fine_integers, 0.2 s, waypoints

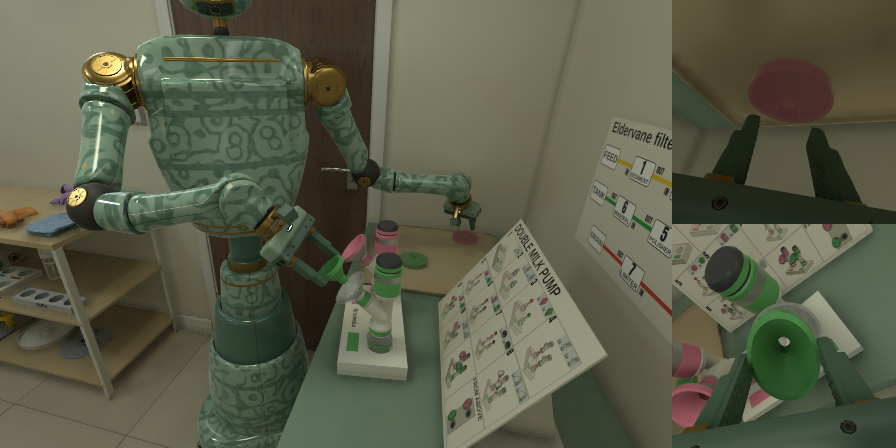R 422 151 1024, 24 71 -66, 71 -60 -38, 56. L 29 761 874, -29 50 -82, -86 -50 0, 42. Base. Camera 976 12 1366, -88 25 -40, 27 96 0
42166,15117,102358,-22463,-8328,-6851,5649,2877,76106,87360,-23757,13616,7464,4186,0,0,0

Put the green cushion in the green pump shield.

41934,15503,101289,-22463,-8327,-6846,5136,2885,76099,87346,-23747,13639,7500,4186,19,-9,-11
